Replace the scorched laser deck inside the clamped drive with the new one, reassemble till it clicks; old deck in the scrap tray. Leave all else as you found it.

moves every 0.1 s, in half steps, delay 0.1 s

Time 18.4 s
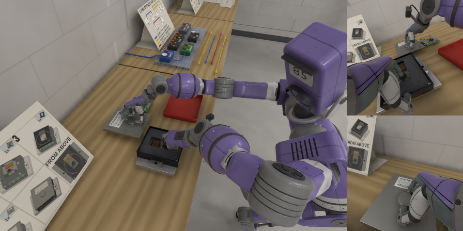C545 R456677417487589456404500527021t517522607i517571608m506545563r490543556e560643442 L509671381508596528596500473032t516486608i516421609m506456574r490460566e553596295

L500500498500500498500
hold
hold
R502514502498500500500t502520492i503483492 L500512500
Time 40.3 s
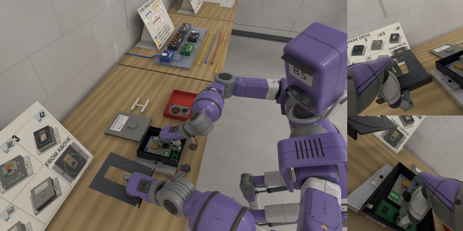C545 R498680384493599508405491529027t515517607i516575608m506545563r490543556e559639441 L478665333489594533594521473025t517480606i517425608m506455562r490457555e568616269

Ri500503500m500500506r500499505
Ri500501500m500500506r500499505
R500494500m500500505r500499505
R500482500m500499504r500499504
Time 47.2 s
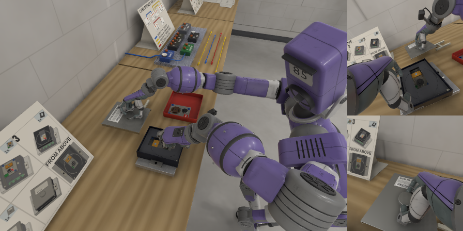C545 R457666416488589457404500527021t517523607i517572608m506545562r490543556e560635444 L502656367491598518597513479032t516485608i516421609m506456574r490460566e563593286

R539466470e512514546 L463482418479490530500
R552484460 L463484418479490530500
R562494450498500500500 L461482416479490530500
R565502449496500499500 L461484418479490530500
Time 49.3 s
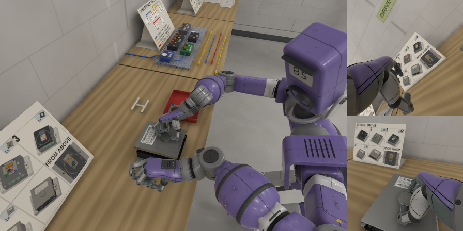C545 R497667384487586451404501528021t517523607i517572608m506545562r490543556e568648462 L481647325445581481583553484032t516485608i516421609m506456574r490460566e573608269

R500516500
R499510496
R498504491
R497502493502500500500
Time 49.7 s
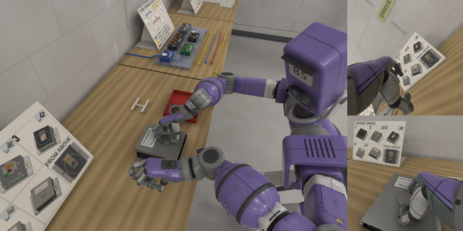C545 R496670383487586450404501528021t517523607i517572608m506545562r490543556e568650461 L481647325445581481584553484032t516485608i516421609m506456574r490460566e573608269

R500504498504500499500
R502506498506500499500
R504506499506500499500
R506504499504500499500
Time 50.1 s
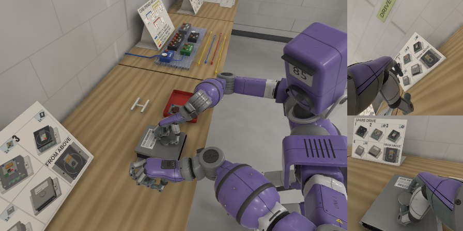C545 R497671383487588453404501528021t517523607i517572608m506545562r490543556e567649460 L481647325445581481584553484032t516485608i516421609m506456574r490460566e573608269

R506504499
R504506501
R500506502
R500504500
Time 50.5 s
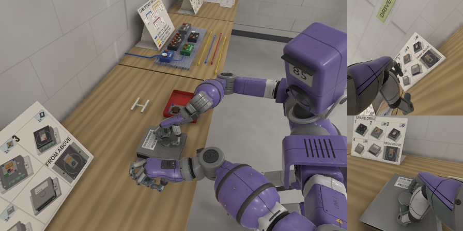C545 R497672383487588454404501528021t517523607i517572608m506545562r490543556e567650460 L481647325445581481583553484032t516485608i516421609m506456574r490460566e573608269

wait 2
R500510500
R500514500
R500520502
R500524502
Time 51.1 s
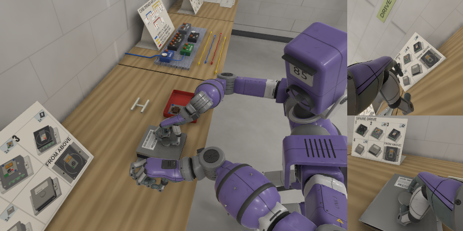C545 R497673383487588454404500528021t517522606i517572607m506545562r490543556e567650461 L481647325445581481583553484032t516485608i516421609m506456574r490460566e573608269

R500530500
R500532500e503520497
R500524500e503518497
R502514500
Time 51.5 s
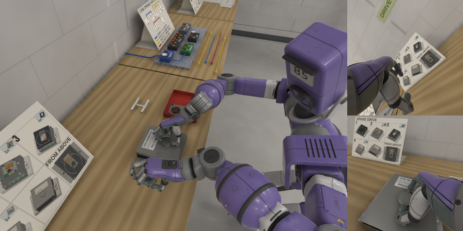C545 R497673383487588454404500527021t518522606i517572607m506545562r490543556e568651460 L482647325445581481583553484032t516485608i516421609m506456574r490460566e573608269

R502506500
R502498500
hold
R500498500
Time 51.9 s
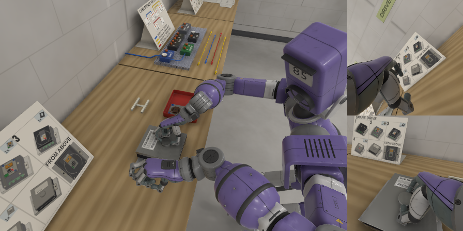C545 R497673383488588454404501528021t517522607i517572608m506545562r490543556e567651460 L481647325445581481583553484032t516485608i516421609m506456574r490460566e573608269

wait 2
R500500502t500507498i501493498
Rt501500500i500499500
R500502502t500499500i500501500
Rt500498500i500502500
Rt500498500i500503500
Rt499497500i500504500
Rt497494501i499506501m500499504r500499504
Rt496494501i498506501m500499506r500498506
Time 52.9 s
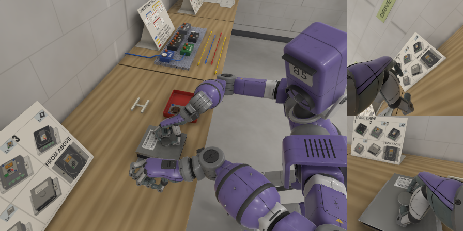C545 R497673383487588454404501528026t517519607i517576607m506544563r490543556e567651460 L481647325445581481583553484032t516485608i516421609m506456574r490460566e573608269

Rt496494501i498506501m500500506r500497507
Rt497495500m500500506r500499505
R502498498500500500500t498496499m500500506r500500504
R502486498t499496499
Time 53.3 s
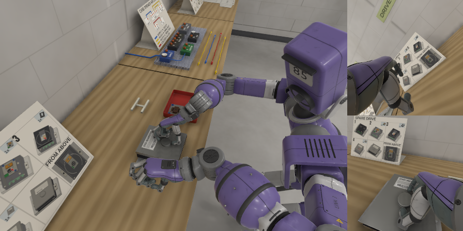C545 R497672384488588454404501528033t514514608i515581608m506544571r490540564e567650460 L481647325445581481583553484032t516485608i516421609m506456574r490460566e573608269

R500468500t500498499i500499499r500500502
R502452502502500502500t502501499i501497499m500500501
R504442509503500505500t502502499
R506430518508500508500i500498500
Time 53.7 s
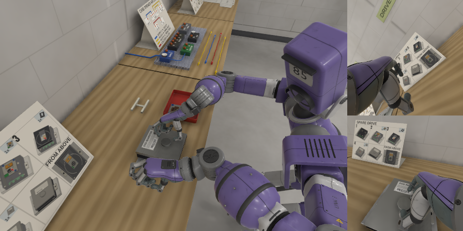C545 R498663384486588455404499528032t515515607i516579607m506544574r490540566e566645460 L481647325445581481583553484032t516485608i516421609m506456574r490460566e573608269

R510428531513500513500
R514438540517500516500
R515448551520500521500
R517460555521498523500
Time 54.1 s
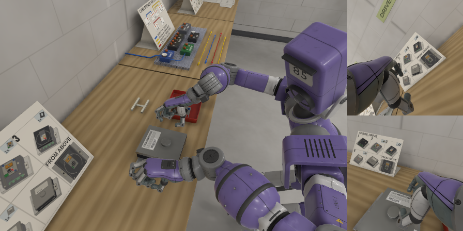C545 R500649393474591466405483527030t516516607i516578607m506544574r490540566e569637466 L481647325445581481583553484032t516485608i516421609m506456574r490460566e573608269

R518470557523498524500
R520476560525500524500
R520482560525500526500
R518484559523500526500
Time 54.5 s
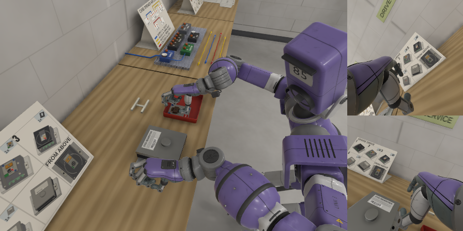C545 R504643407457589483411461521030t516516607i516578607m506544574r490540566e576634476 L481647325445581482583553484032t516485608i516421609m506456574r490460566e573608269

R517486555522500521500
R516486549520500519500
R512488538515500516500
R508492526512500511500
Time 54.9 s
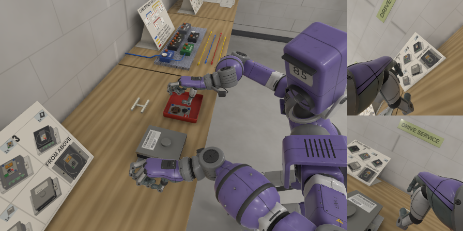C545 R506640418444583495418445514030t516516607i516578607m506544574r490540566e584634484 L481647325445581482583553484032t516485608i516421609m506456574r490460566e573608269

R505498515507500506500
R501500506
hold
hold
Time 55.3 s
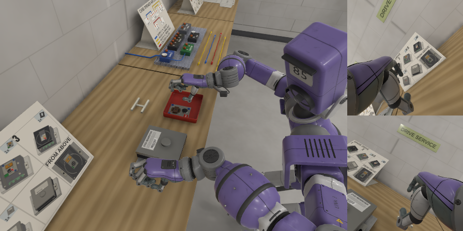C545 R507639420442581498419443512030t516516607i516578607m506544574r490540566e585634485 L481647325445581481583553484032t516485608i516421609m506456574r490460566e573608269

hold
hold
hold
hold
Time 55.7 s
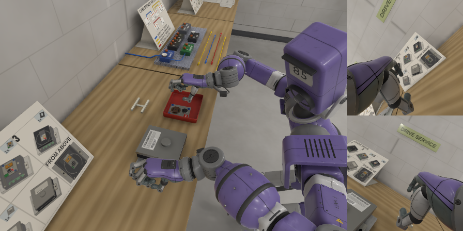C545 R507639420442581498419443513030t516516607i516578607m506544574r490540566e585634485 L481647325445581481583553484032t516485608i516421609m506456574r490460566e573608269

hold
hold
hold
hold
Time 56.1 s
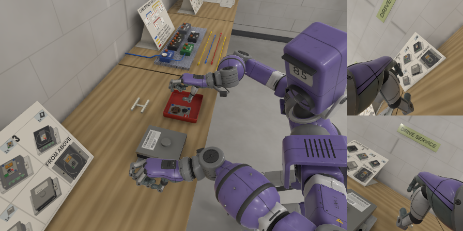C545 R507639420442581498419443513030t516516607i516578607m506544574r490540566e585634485 L481647325445581481583553484032t516485608i516421609m506456574r490460566e573608269

done
